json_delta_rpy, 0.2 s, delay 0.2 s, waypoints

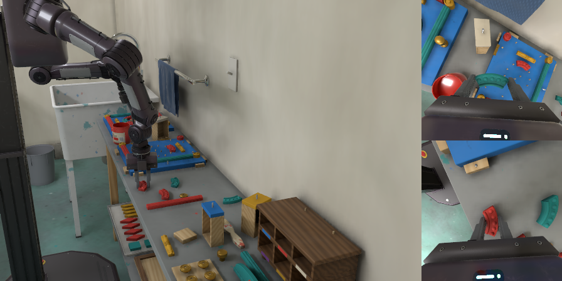R 346 -242 13, 0 0 -100, 98 -19 0, 28. L 432 189 161, 38 -4 -93, 32 -93 17, 74. Base. Camera 59 -1689 719, 34 88 -34, 93 -36 0

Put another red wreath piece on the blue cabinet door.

{"right": {"position": {"x": -13.9, "y": -0.8, "z": 104.4}, "rotation": {"roll": -0.1, "pitch": 0.2, "yaw": 28.5}, "grip": 0.00}, "left": {"position": {"x": -3.5, "y": -69.6, "z": -24.9}, "rotation": {"roll": 0.9, "pitch": 3.6, "yaw": -36.6}, "grip": 0.58}, "base": {"forward": 0.0, "left": 0.1, "turn_left": 0.0}}
